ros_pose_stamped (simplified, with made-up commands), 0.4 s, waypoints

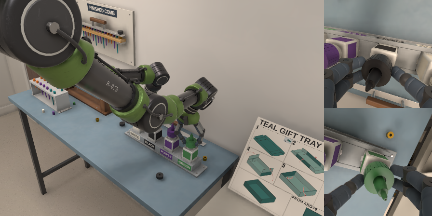R 666 -146 131, 7 -17 -98, 43 -89 18, 37, tips 0 -28 145, 12 26 146, -12 26 146. L 666 54 131, 0 -25 -97, -5 97 -25, 37, tips 0 28 145, 12 -27 147, -12 -26 147. Base. Camera -93 -639 804, 65 56 -50, 66 -75 3
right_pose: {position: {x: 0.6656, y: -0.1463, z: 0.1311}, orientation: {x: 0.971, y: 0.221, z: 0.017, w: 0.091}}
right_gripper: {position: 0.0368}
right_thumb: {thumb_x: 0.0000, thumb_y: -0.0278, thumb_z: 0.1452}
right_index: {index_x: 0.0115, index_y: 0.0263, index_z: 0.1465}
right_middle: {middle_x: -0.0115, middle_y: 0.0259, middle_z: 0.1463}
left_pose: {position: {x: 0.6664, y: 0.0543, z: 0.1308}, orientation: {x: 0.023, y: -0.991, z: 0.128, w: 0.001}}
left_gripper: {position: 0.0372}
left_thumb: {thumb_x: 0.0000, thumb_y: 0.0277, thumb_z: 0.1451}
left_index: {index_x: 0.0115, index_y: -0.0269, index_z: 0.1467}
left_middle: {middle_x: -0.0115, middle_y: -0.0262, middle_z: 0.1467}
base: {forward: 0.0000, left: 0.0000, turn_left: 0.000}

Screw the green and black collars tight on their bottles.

right_pose: {position: {x: 0.6699, y: -0.1441, z: 0.1288}, orientation: {x: 0.945, y: -0.315, z: -0.029, w: 0.084}}
right_gripper: {position: 0.0218}
right_thumb: {thumb_x: 0.0000, thumb_y: -0.0228, thumb_z: 0.1447}
right_index: {index_x: 0.0115, index_y: 0.0227, index_z: 0.1461}
right_middle: {middle_x: -0.0115, middle_y: 0.0228, middle_z: 0.1458}
left_pose: {position: {x: 0.6704, y: 0.0537, z: 0.1279}, orientation: {x: -0.495, y: -0.860, z: 0.107, w: 0.059}}
left_gripper: {position: 0.0226}
left_thumb: {thumb_x: 0.0000, thumb_y: 0.0234, thumb_z: 0.1438}
left_index: {index_x: 0.0115, index_y: -0.0225, index_z: 0.1452}
left_middle: {middle_x: -0.0115, middle_y: -0.0206, middle_z: 0.1456}
base: {forward: 0.0000, left: -0.0001, turn_left: 0.000}
